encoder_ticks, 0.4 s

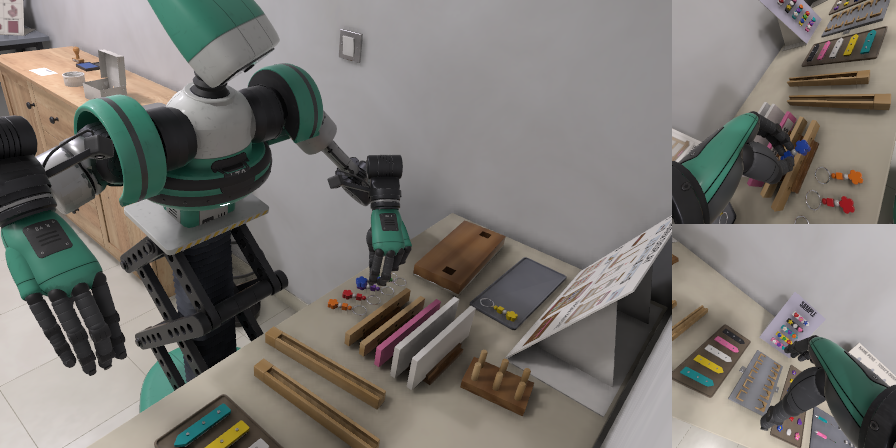R joints 10 75 39 115 80 -97 15, 415 -435 316, 0 0 -100, 100 0 0, 96, tips 15 -12 123, 21 106 124, 4 106 125, -13 107 122, -28 104 102. L joints 30 36 -22 131 48 -88 12, 432 103 117, -2 -6 -100, -80 60 -2, 7, tips 15 -35 123, 24 -57 125, 7 -57 125, -10 -42 56, -22 -41 51. Torso joints 228. Base. Camera 902 -585 738, -55 65 -52, 74 67 6
2161,2900,2490,3357,2957,939,2221,96,15,-12,123,21,106,124,4,106,125,-13,107,122,-28,104,102,2388,2463,1793,3535,2596,1048,2188,7,15,-35,123,24,-57,125,7,-57,125,-10,-42,56,-22,-41,51,228,0,0,2048

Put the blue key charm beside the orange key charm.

2161,2900,2490,3357,2957,939,2222,96,15,-12,123,21,106,124,4,106,125,-13,107,122,-28,104,102,2321,2457,1723,3518,2691,1148,1978,0,16,-47,120,23,-52,123,6,-52,122,-11,-43,56,-21,-41,51,228,0,0,2048
